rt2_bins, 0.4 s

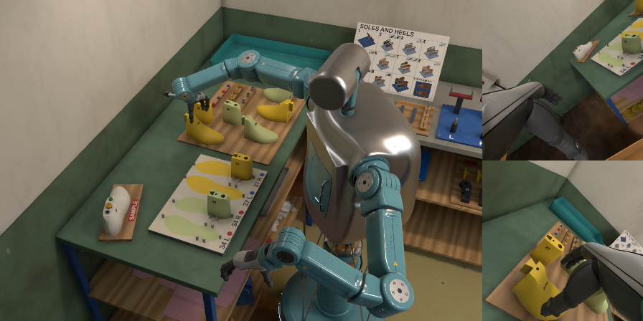R 433 -619 933, 0 1 -100, -68 -73 -1, 83, tips 15 -2 125, 22 95 126, 4 95 126. L 450 350 1099, 0 0 -100, -87 50 0, 96, tips 15 12 123, 21 -106 124, 4 -106 125. Base. Camera 619 1122 2246, -15 -72 -67, -97 23 -3

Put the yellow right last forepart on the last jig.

0 128 128 120 128 128 128 35 128 128 128 128 128 128 128 128 128 128 128 128 128 128 128 0 128 128 128 128 128 128 128 128 128 128 128 128
